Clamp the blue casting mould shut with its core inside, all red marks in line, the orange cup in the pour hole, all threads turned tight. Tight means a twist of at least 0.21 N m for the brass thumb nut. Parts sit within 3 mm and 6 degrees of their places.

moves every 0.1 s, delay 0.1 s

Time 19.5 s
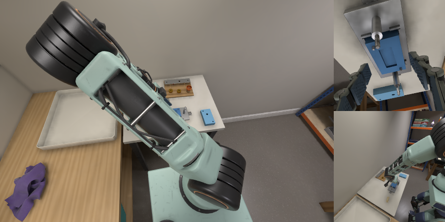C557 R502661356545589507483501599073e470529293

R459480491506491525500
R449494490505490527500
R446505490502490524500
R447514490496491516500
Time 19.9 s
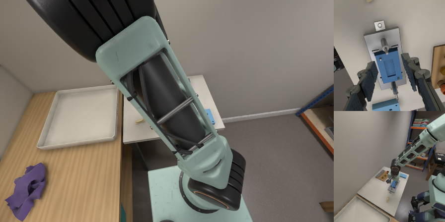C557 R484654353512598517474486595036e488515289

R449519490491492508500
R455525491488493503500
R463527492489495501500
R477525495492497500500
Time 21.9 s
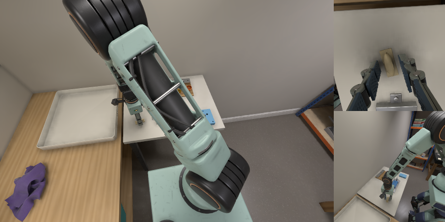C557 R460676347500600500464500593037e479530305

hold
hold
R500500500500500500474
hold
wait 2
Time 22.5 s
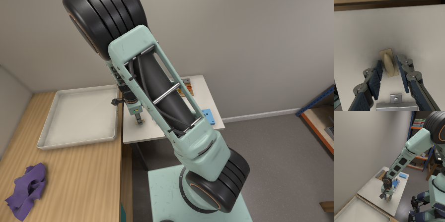C557 R460676347500600500464500593018e478530305

hold
hold
R500498500
R500490500500500500494
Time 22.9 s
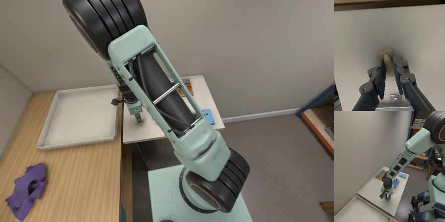C557 R460676347500600500464500593015e478530305

R501480500
R502465500
R505456501
R519459503500503500500
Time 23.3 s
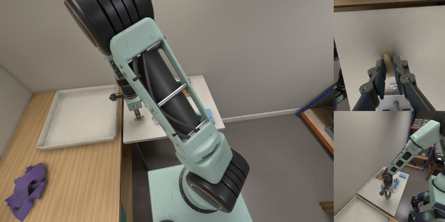C557 R461662347500600501464499593015e484522298

R536470506499505500500
R548483510499506500500
R552493511499507500500
R553498510500507499500
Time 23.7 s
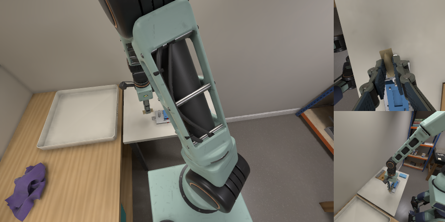C557 R479653351499600500472500596015e495515297

R554499511500507499500
R551500510500506499500
R545504509500506500500
R531514506500504500500
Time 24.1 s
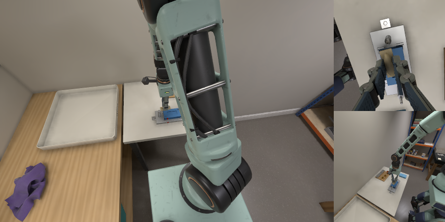C557 R501654356499600500481500598015e503514301

R517523504500502499500
R506525502
R501520501
R499510500
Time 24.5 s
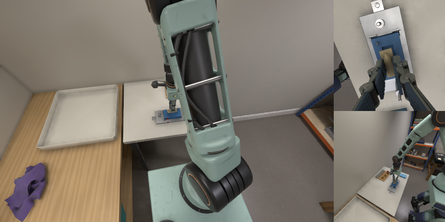C557 R506662357500600500483501599015e503518308

R499503500
hold
hold
R501503501500501500500
R501506502500502501500
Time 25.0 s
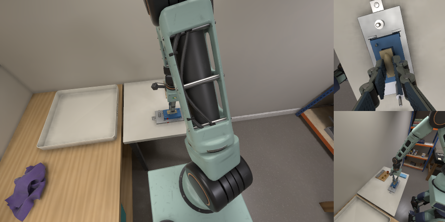C557 R506664357500600500483500599015e503519310

R500507502
R500506501
hold
R500501500
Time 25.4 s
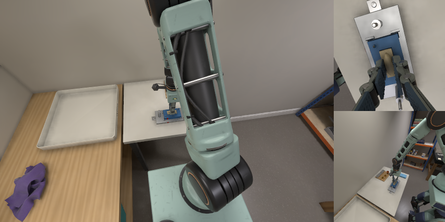C557 R506667357500600500485500599015e503521312

hold
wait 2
R501501500
hold
R500502500
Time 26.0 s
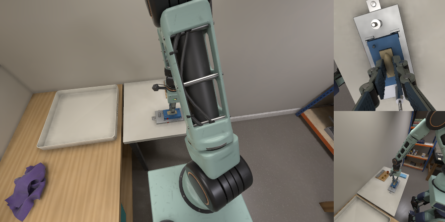C557 R506667357499600500485500599015e503521312

hold
R499501500
R499502500
R500504500
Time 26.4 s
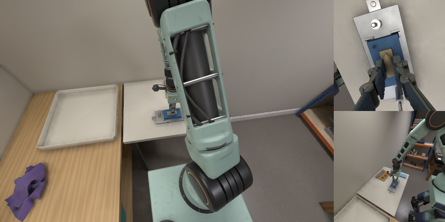C557 R506668357499600500485500599015e503521313

hold
R500501500
hold
hold
R500500500500500500513
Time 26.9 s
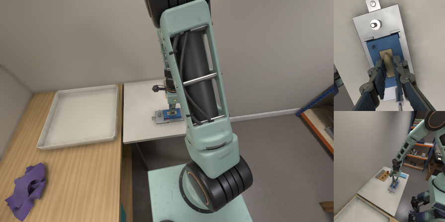C557 R506669357500600500485500599015e503522313

hold
hold
hold
hold
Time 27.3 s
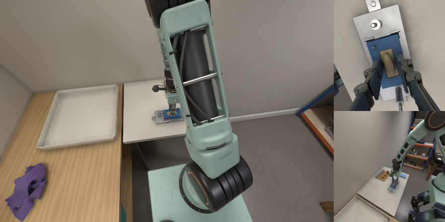C557 R506669357500600500485500599028e503522313

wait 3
R500492500
R501483499501500500540
R505471498502496500540
R511465497503490499540
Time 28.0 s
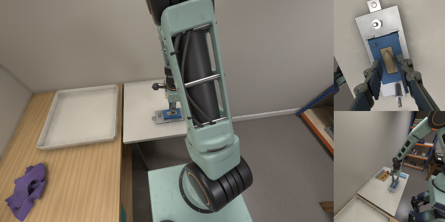C557 R507661357499600502483498598036e505517308

R525472494507478498540
R537483491511467498532
R542493490511463497500
R540499490511465495500
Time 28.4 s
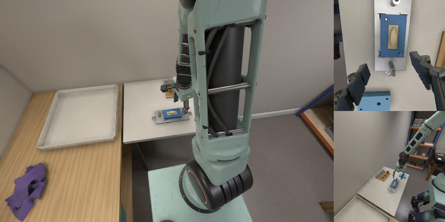C557 R519653354499599514449488585080e514510298

R534503492509469494500
R529504493507473494500
R526505494504477495500
R525505494504479495500
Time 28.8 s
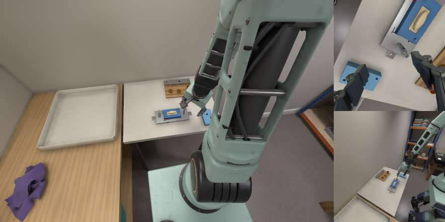C557 R534654351499596526415485550080e533507294

R527507493504478495500
R529509492504476494500
R531509492504475494500
R532512492504474493500
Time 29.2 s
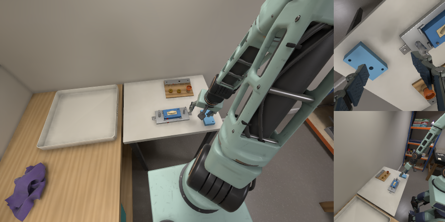C557 R544657349497595531403490521080e545508293

R534516493504473492500
R527518496503477494500e532515505
R516517500502487496500e519513512
R506512502501495498500e506508513
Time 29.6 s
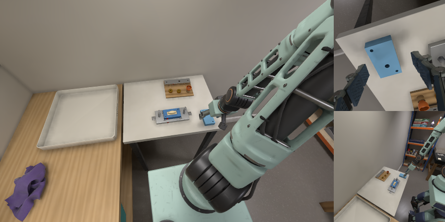C557 R556663347493593535401498485080e562513293

Re500503507
hold
hold
hold
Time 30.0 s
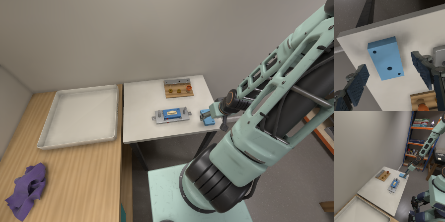C557 R557665347494593536401500483080e565516296

R501505505
R502510510500501500500
R502514512
R501515510
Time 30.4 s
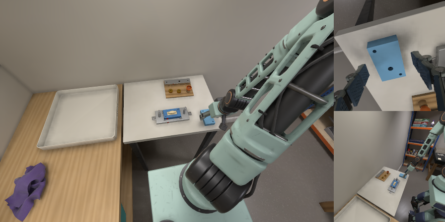C557 R557669351494593536401500484080e566519301

R500514507
R500511505
hold
hold
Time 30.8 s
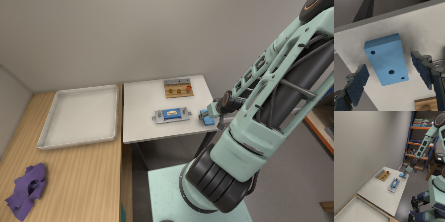C557 R557674353494593536401500484080e566523306

hold
R500500500
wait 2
R500500500500500500460
R500500500500500500460
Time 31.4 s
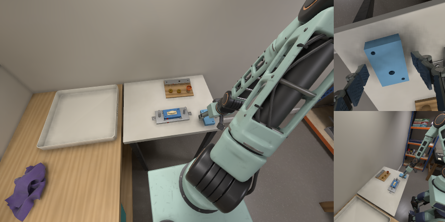C557 R557674353494593536401500484080e566523307

R500500500500500500460
R500500500500500500460
R500500500500500500460
R500500500500500500490
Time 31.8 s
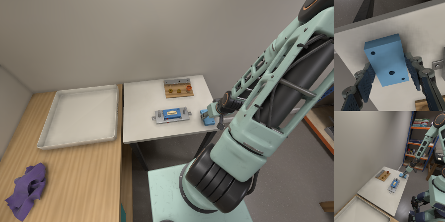C557 R557674353494593536401500484056e566523307

R500495500500500500490
R500486500500500500490
R499473500500501500500
R498459500500502500500
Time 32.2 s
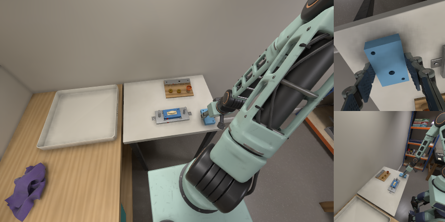C557 R557671353494593536401500484055e565521304

R494460500500505500500
R488473501500510500500
R483486502500514500500
R481488503500515500500
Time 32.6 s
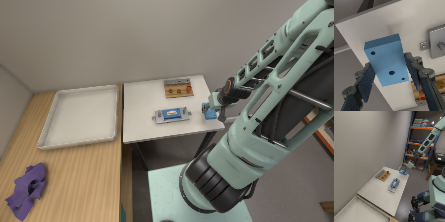C557 R554656353497593536400500492055e556510292

R482488503501515500500
R483492502500514500500
R484497502500512500500
R484499503500512500500
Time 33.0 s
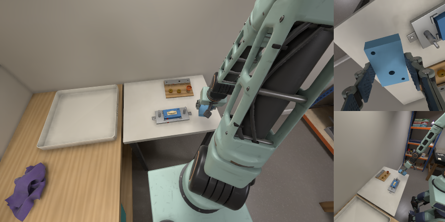C557 R546652353506593535401500517055e534506293

R484499502500512500500
R484499502500512500500
R485499501500512500500
R485499501500512500500
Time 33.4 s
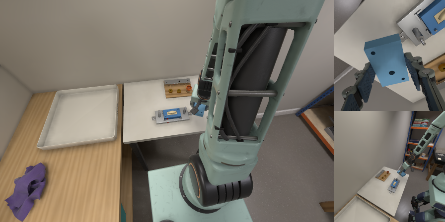C557 R540652354512594533406500535055e519507293

R483499501500513500500
R481499502500515499500
R480499502500515499500
R480498502500515500500
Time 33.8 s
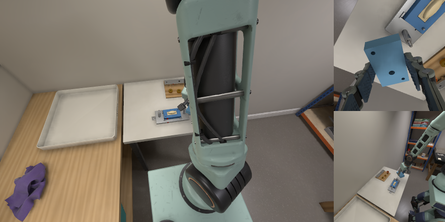C557 R534651354518594530414500551055e506509293

R479498502500517500500
R469498503500526500500e446523487
R457497504500536499500e435533483
R452497504500539499500e437540485
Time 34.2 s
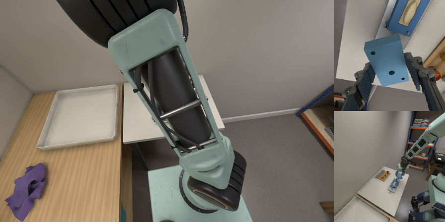C557 R521651356527594521438500579055e478520286

R454500503500536500500e450540491
R468512502500526501500
R483522501500515501500
R493524500500507501500
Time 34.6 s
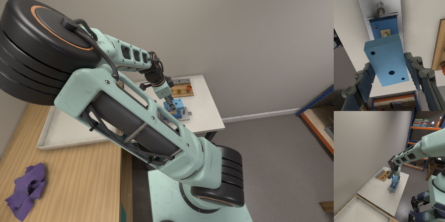C557 R505652357534594507477501597055e464533285

R498519500
R500511500
hold
hold
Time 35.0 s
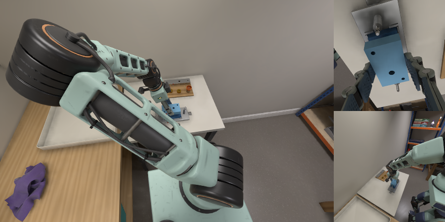C557 R503661357534594505484501599055e461538289

hold
R503504500501501500500
R506509500
R505510500
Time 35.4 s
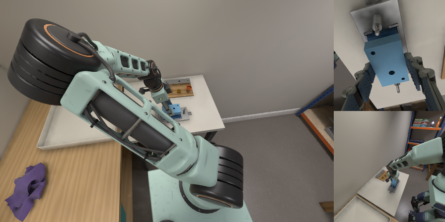C557 R505663357534594506484500599055e461539290

R502509500
R500507500
R499507500
hold
